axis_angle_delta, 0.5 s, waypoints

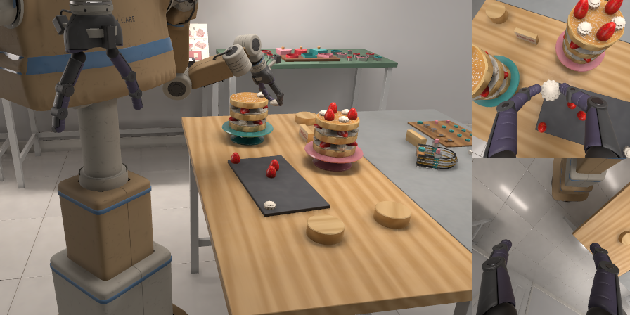R 366 -250 1300, 0 0 -100, 0 100 0, 126, tips 0 -74 146, 0 74 147. L 134 630 1082, 17 51 -84, 95 -31 1, 29, tips 0 21 146, 0 -24 147. Base. Camera 941 -661 1522, -55 73 -40, 79 61 3

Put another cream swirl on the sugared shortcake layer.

right position: 0.0 0.1 0.0; index: 0.0 0.0 0.0
left position: -17.5 10.2 2.5; rotation: 0.08 0.04 1.00 16.7; gripper: 1.4; thumb: 0.0 -0.3 -0.1; index: 0.0 0.6 -0.1
base: 0.0 0.0 0.0
